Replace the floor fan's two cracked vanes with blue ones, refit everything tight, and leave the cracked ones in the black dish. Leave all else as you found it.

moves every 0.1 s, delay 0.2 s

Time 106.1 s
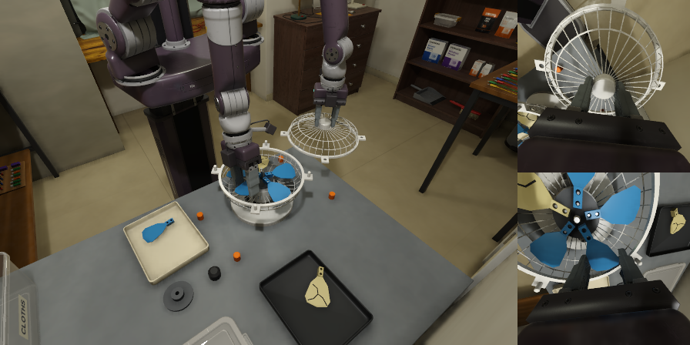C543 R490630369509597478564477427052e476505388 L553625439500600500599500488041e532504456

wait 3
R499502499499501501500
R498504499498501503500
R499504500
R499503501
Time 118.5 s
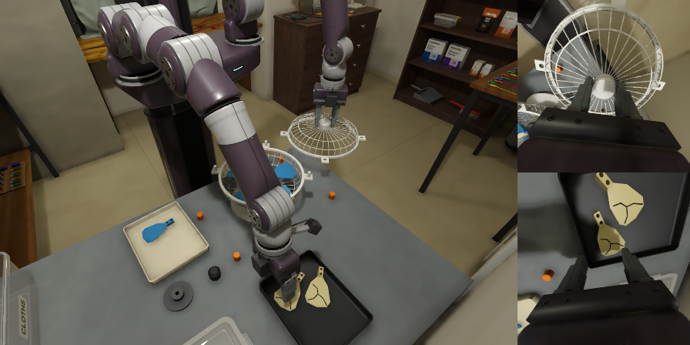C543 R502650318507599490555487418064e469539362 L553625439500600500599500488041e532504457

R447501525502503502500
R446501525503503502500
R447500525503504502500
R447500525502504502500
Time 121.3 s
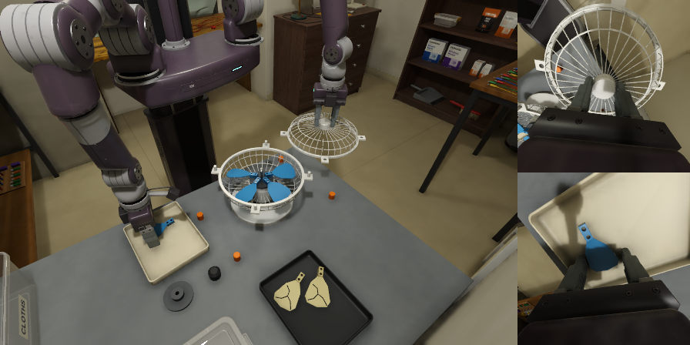C543 R424659356500600500540500408063e425531352 L553625439500600500599500488041e532504456

R500500501
R500499501
hold
R500499501500500500481
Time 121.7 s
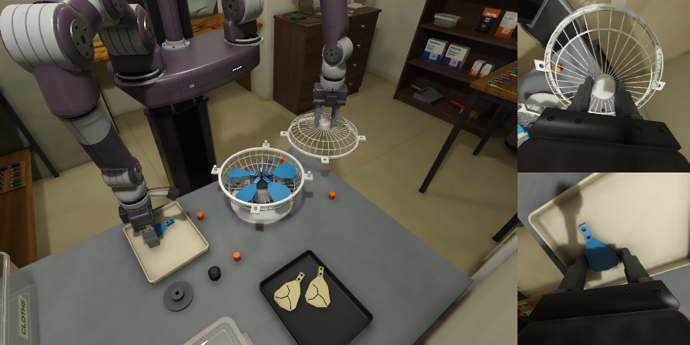C543 R424659356500600500540500408064e425531352 L553625439500600500599500488041e532504456

hold
hold
hold
R499498501
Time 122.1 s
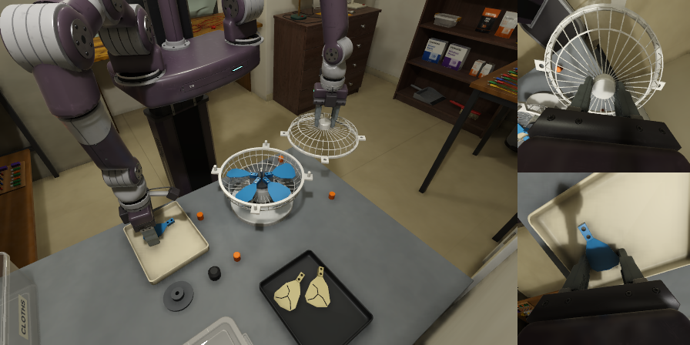C543 R424659356500600500540500408053e425531352 L553625439500600500599500488041e532504456

R499491501
R500482501500499500500
R502472503501492500500
R505466505501483500500
R512463510502470499500
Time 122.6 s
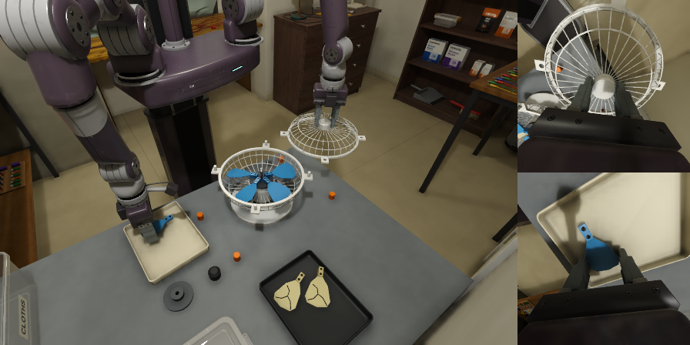C543 R425651357500600500545500411053e426524354 L553625438500600500599500488041e532504456

R519463515503457499500
R526469520504451499500
R531474523505449499500e533476517 Le499500500
R532479525505449499500e534481519
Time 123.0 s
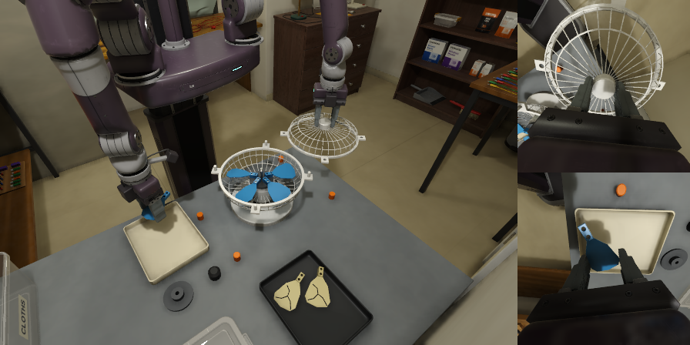C543 R433636362499600503587502451053e434509362 L553625439500600500599500488041e532504456

R532483526504448499500e534485524
R533486528504448499500e534488526
R533486528505449499500e532488526
R532485526506449499500
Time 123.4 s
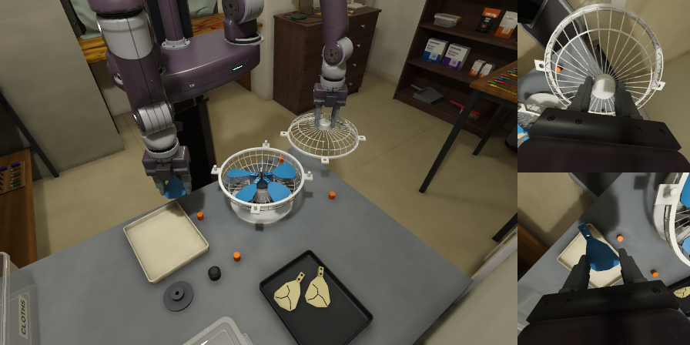C543 R449628372495600507596502527053e449501374 L553625439500600500599500488041e531504457

R534484525506449499500
R534484525506449499500
R534484525507449499500
R534485525508449499500
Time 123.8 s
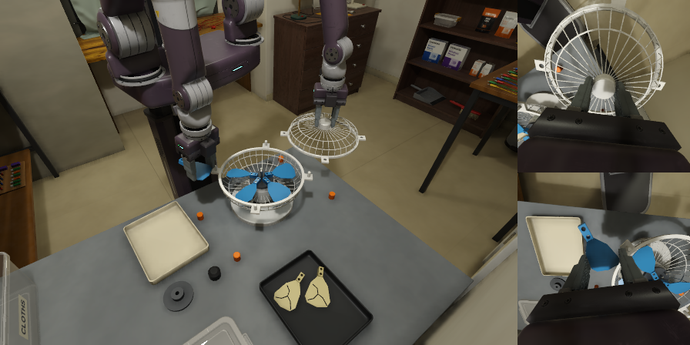C543 R465621382489599509549498587053e461495387 L553625439500600500599500488041e531504457

R535485524508449499500
R536486524508449499500
R536489525509449499500
R535496525509450500500
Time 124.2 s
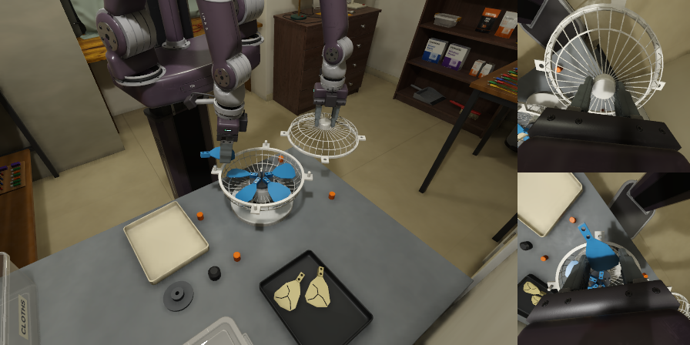C543 R481614393483598508474487596053e469492400 L553625439500600500599500488041e531504457

R534504523510450499500
R528517520512452498500
R521528515513457497500
R512531509510471497500
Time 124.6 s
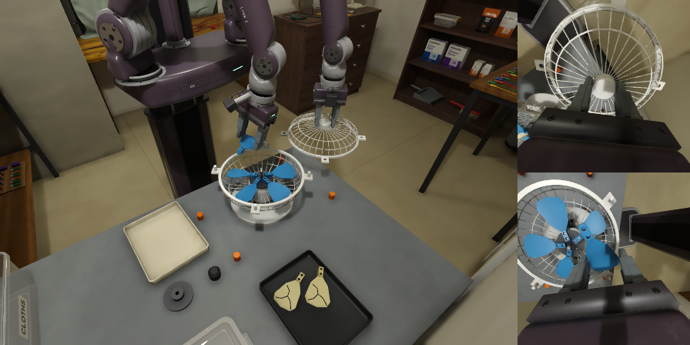C543 R495617402477597508416476549053e479498407 L553625439500600500599500488041e531504457

R505530505506484497500
R501523502503493498500
R499515501
R499507500
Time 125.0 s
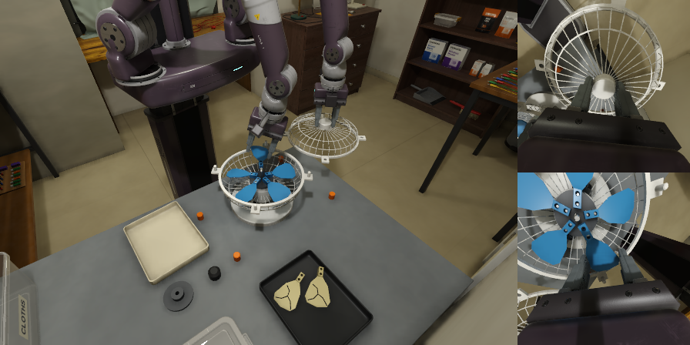C543 R499629405477597511405475520053e486509407 L553625439500600500599500488041e531504457

hold
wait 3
R499499501500501499500
R500500502499502498500
R499501501499502498500
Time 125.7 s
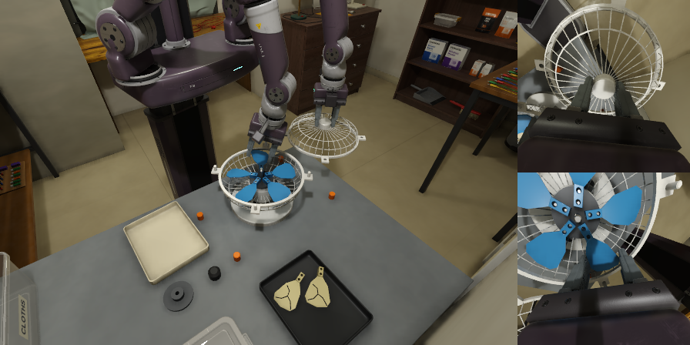C543 R499631405478597511405476520053e486510406 L553625439500600500599500488041e531504457

R499501500
R499501501
hold
R498500500
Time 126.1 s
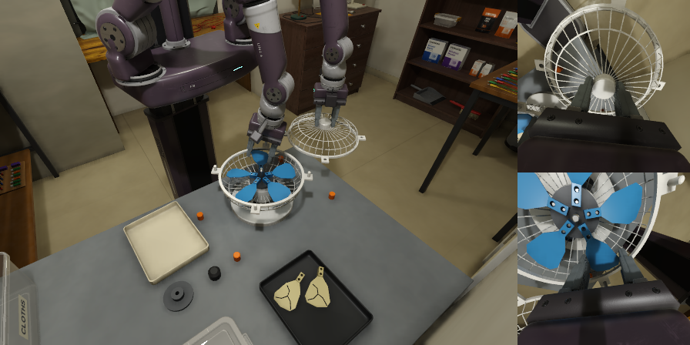C543 R499632405480597511405478522053e486511407 L553625439500600500599500488041e531504457

R498500499
hold
R500500499
R500500500
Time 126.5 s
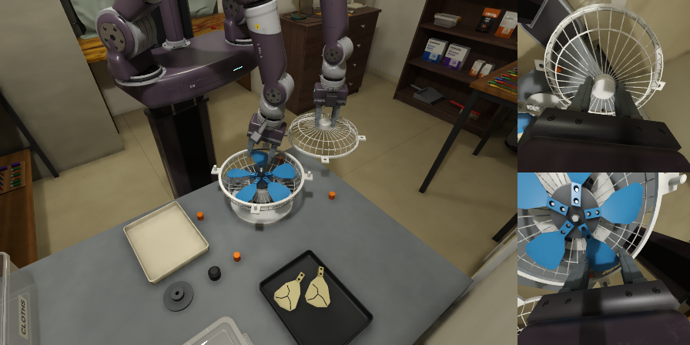C543 R499632405480597511405478522053e486511406 L553625439500600500599500488041e531504457

R500501501
R499501501
R499500501
hold
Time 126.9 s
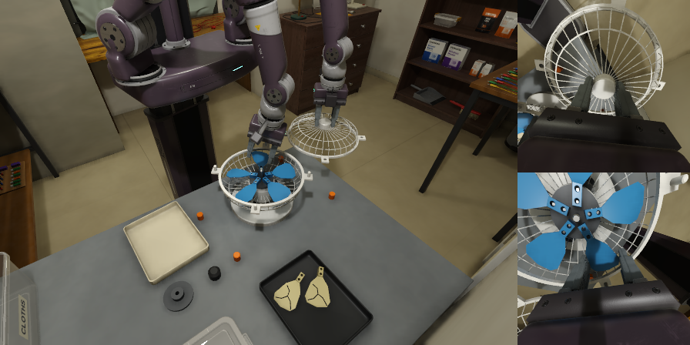C543 R499633405480597511405478522053e487511406 L553625439500600500599500488041e531504457

R498500500
hold
R499500500
hold
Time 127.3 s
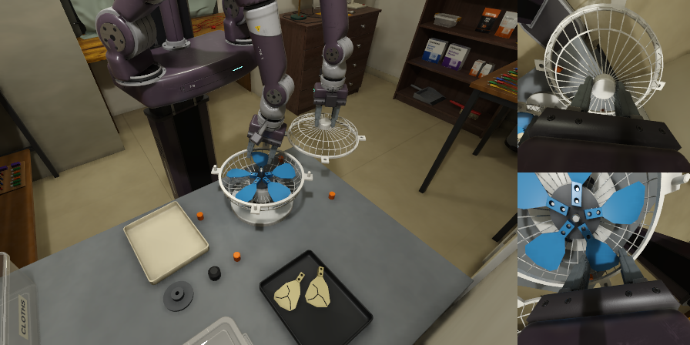C543 R499633405480597511405478522053e487511406 L553625439500600500599500488041e531504457

hold
R499502500
R499504500
hold
R499500500500500500511
hold
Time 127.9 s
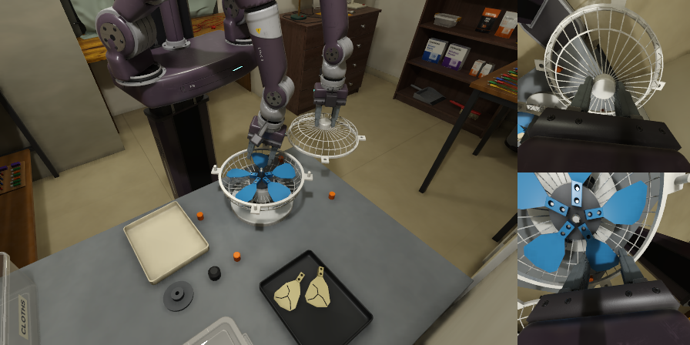C543 R499634405480597511405478522053e487513406 L553625439500600500599500488041e531504457

hold
hold
R498498501
R498488501
R498477499500501500500
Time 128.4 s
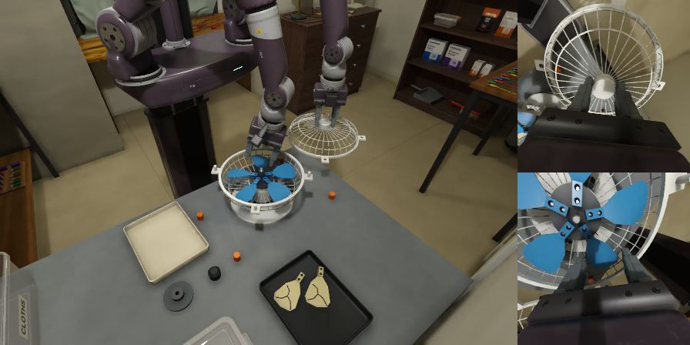C543 R499634405480597511405478522064e487513406 L553625439500600500599500488041e531504457

R496465494499504500500
R492460487497508501500
R486471474495514501500
R479486461495520500480
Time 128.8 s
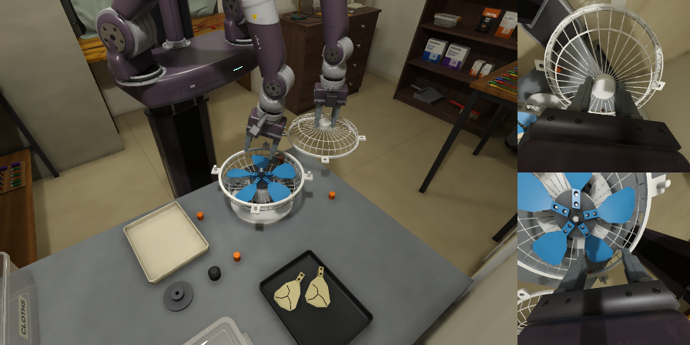C543 R498623403481598510406478527064e480501406 L553625439499600500599500488041e531504457

R475502453496524500500
R474513450497525499500
R474517449497526498500
R474517450496526498500
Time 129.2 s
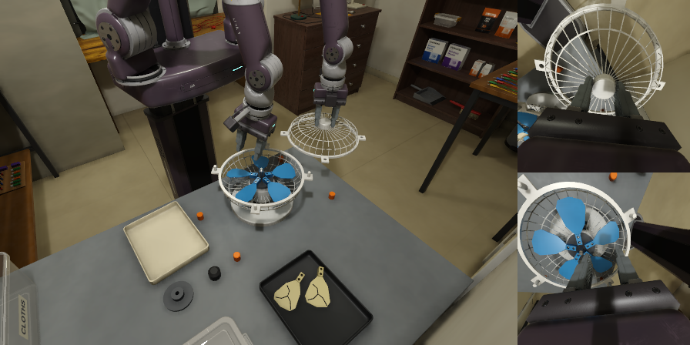C543 R489619386484598510419481555044e472500393 L553625439500600500599500488041e531504457

R473517450495525498500
R474517449495525498500
R474517449496526499500
R474517449495525499500
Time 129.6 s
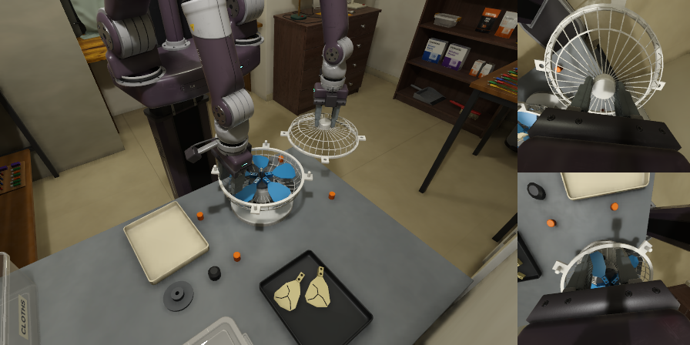C543 R477627364491599511446486583044e463506376 L553625439500600500599500488041e531504457

R474518448495525499500
R474518449495526499500
R473517449495526500500
R473517449495525500500
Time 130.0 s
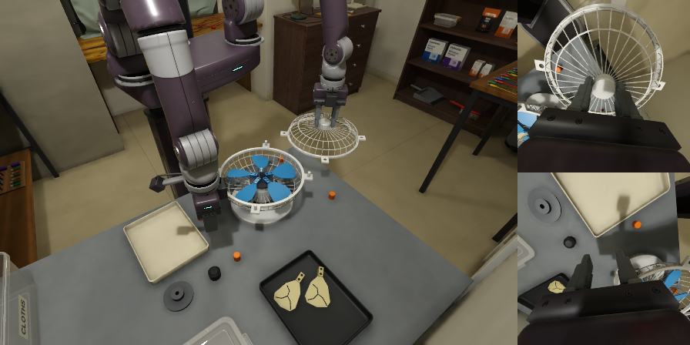C543 R466635342497600508481491598044e453515362 L553625439500600500599500488041e531504457

R475520451495525499500
R478522456495524499500
R485522471496518500500
R492520487497511500500
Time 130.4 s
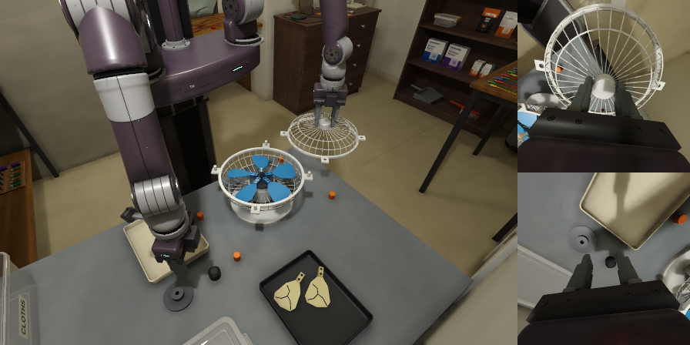C543 R454643320500600503520497598044e443527353 L553625439500600500599500488041e531504457

R497512496498505500500
hold
hold
hold
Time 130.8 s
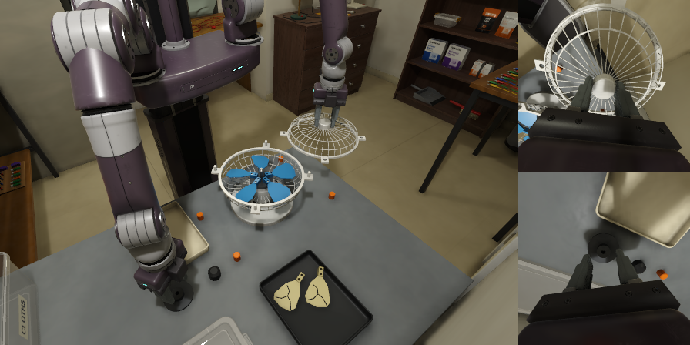C543 R451650314500600501534499594044e442533351 L553625439500600500599500488041e531504457

hold
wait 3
R501499502
hold
hold
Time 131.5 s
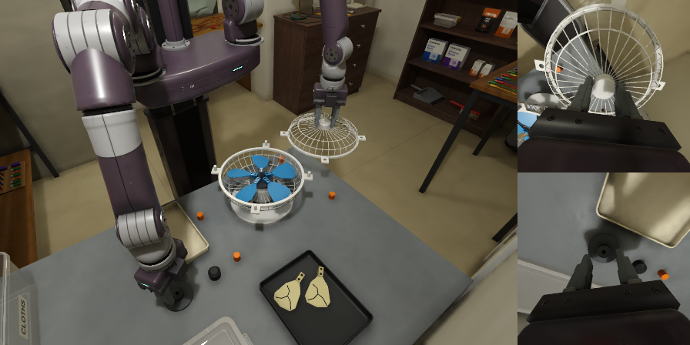C543 R451650314500600500533500594044e442533351 L553625439500600500599500488041e531504457

hold
R499506501
R499514502
R499515502
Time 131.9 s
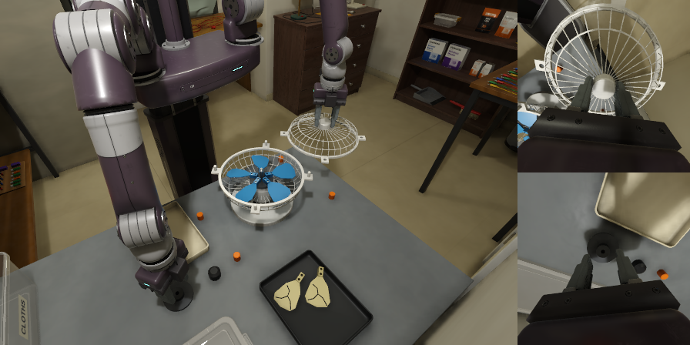C543 R451651314500600500533500594044e442534351 L553625439500600500599500488041e531504457

R500512501
R500508501
R500505501
hold
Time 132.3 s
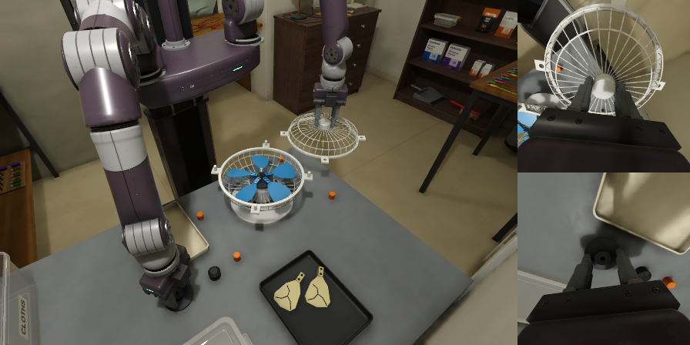C543 R451657315500600500533500594044e442540350 L553625439500600500599500488041e531504457

R500499501500500500460
R500498501500500500460
R499499501500500500474
hold
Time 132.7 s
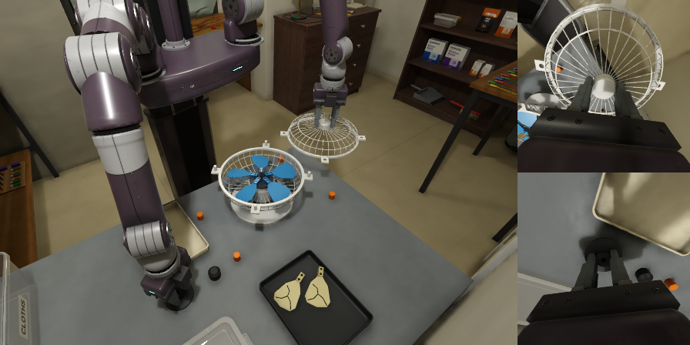C543 R451658315500600500533500594025e442540350 L553625439500600500599500488041e531504457

R500497501
R500489502
R501478503
R504464507
R507454513
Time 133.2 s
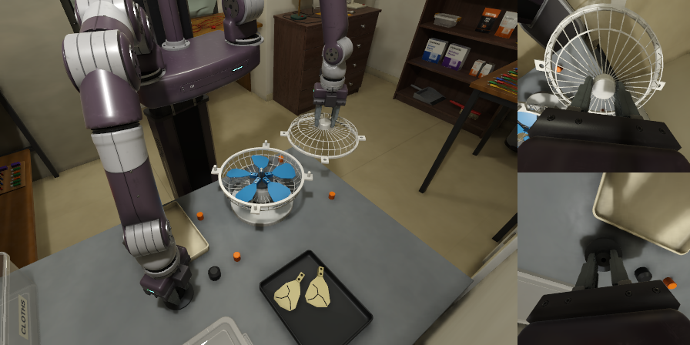C543 R451655315500600500534500594025e442536351 L553625438500600500599500488041e531504457

R513453523
R519457531
R524464538
R527473543
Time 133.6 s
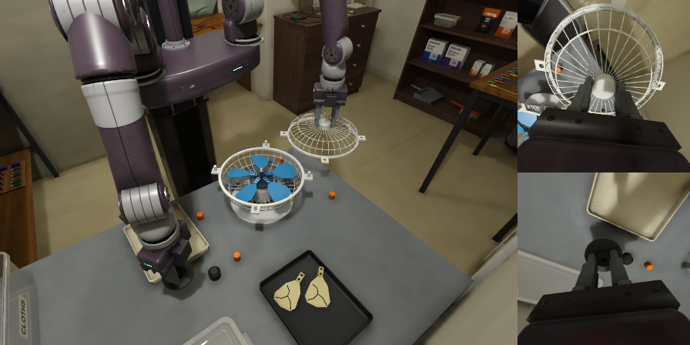C543 R456636322500600499534500594025e445516358 L553625439500600500599500488041e531504457

R529481545
R529486547
R530490548500500500500
R530492549
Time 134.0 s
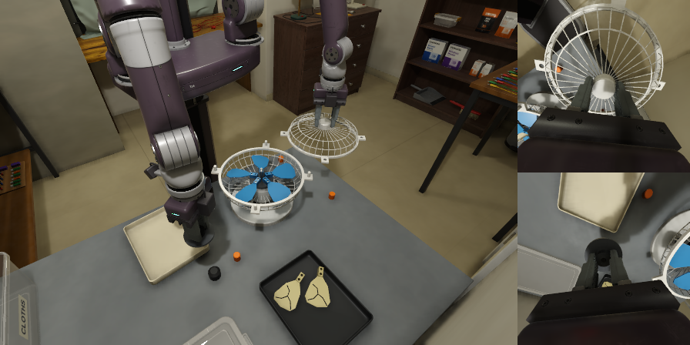C543 R469626340500600500534500594025e454505370 L553625439500600500599500488041e531504457

R531493549
R531494549
R530494549
R530493548
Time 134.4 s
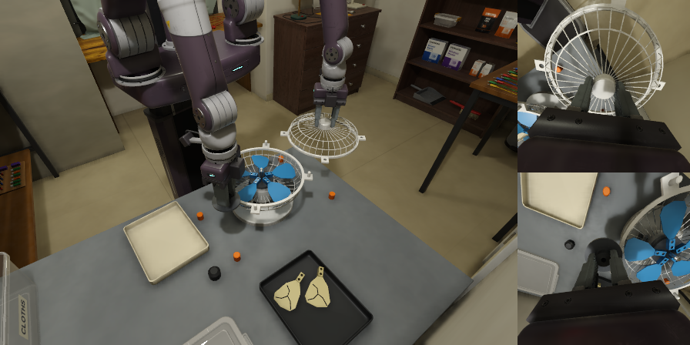C543 R483622360500600499534501594025e464500384 L553625439500600500599500488041e531504457

R529494545
R526496540
R518502529e516502515 Le499500500
R509507516
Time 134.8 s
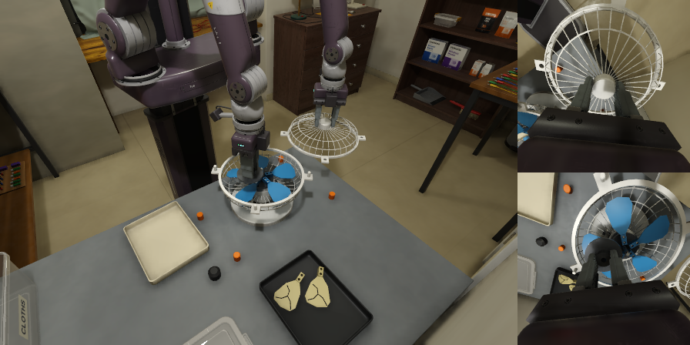C543 R496620380500600499534501594025e472499397 L553625439500600500599500488041e531504457

R504506507
R501502502
hold
hold
